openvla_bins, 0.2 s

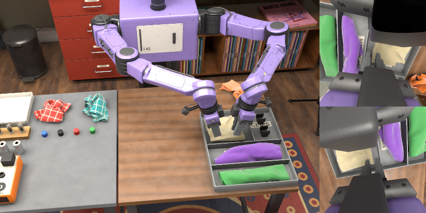R 217 95 1431, 31 70 64, 8 65 -75, 16. L 294 90 1434, -16 75 64, -7 -66 75, 16. Base. Camera 1177, -2 -69 -72

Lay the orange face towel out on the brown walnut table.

126 122 122 126 128 128 43 129 121 123 124 127 129 45 128 128 128
